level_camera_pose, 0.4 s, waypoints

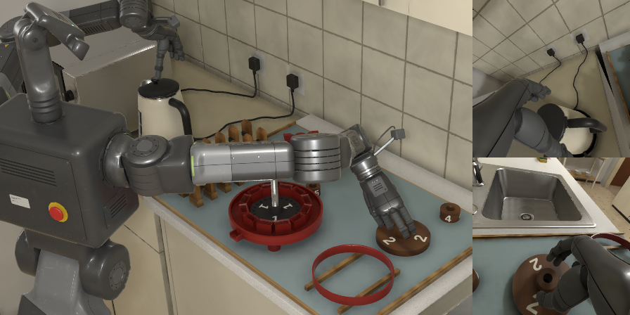R 314 1125 1454, 40 91 7, 17 0 -99, 52, tips 15 13 124, 24 80 125, 6 80 126, -10 41 66, -22 39 60. L -239 898 1897, 0 100 0, -45 0 -89, 96, tips 15 12 123, 21 -106 124, 4 -106 125, -13 -107 122, -28 -104 102. Base. Camera 1186, -4 53 84, 100 7 0
R578781614540591507517500401052t500500500i500500500m500500500r500500500l500500500 L440725724500600500455500411096t500500500i500500500m500500500r500500500l500500500 B500500500

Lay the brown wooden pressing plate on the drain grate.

R579785614540591507518500402052m501500500
